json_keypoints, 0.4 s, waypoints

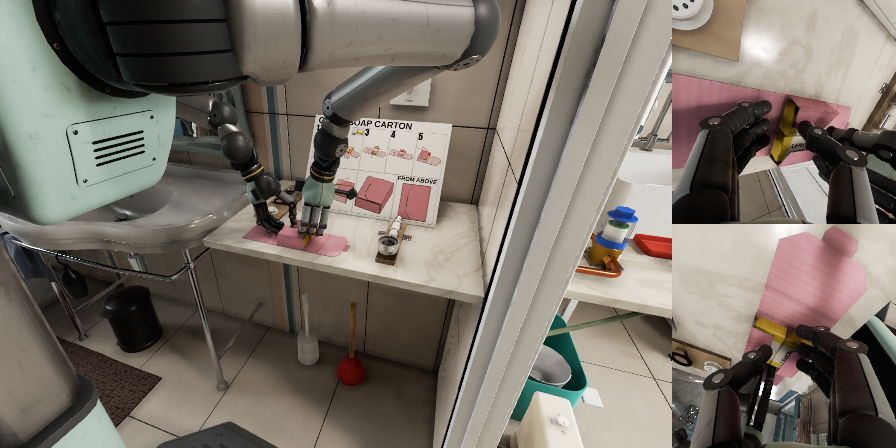R 474 -117 911, 1 29 -96, -83 -54 -17, 26, tips 0 -23 145, 23 21 147, 0 21 146, -23 21 146. L 484 -34 893, 14 -43 -89, 29 -84 45, 30, tips 0 25 145, 23 -23 147, 0 -23 147, -23 -23 147. Base. Camera -167 -498 1326, 79 37 -49, 43 -90 0
{"right": {"points": [472.9, -151.6, 1026.4, 493.2, -104.8, 915.3, 454.9, -129.8, 907.5], "thumb": [0.0, -22.7, 145.2], "index": [23.0, 21.2, 146.5], "middle": [0.0, 21.4, 146.3], "ring": [-23.0, 21.0, 146.2]}, "left": {"points": [466.6, 17.4, 999.5, 490.7, -55.6, 903.9, 476.3, -13.2, 881.2], "thumb": [0.0, 24.9, 144.9], "index": [23.0, -22.7, 146.8], "middle": [0.0, -23.0, 147.0], "ring": [-23.0, -22.9, 147.0]}, "base": [0.0, 0.0, 0.000]}

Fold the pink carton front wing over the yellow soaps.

{"right": {"points": [474.4, -152.0, 1020.7, 495.2, -105.4, 909.6, 457.0, -130.1, 901.7], "thumb": [0.0, -22.7, 145.3], "index": [23.0, 21.1, 146.4], "middle": [0.0, 21.3, 146.3], "ring": [-23.0, 19.2, 146.1]}, "left": {"points": [467.6, 16.3, 996.6, 490.8, -54.8, 899.7, 477.0, -14.1, 878.4], "thumb": [0.0, 22.6, 144.8], "index": [23.0, -22.0, 146.9], "middle": [0.0, -22.6, 146.9], "ring": [-23.0, -23.0, 147.0]}, "base": [-0.1, 0.0, 0.000]}
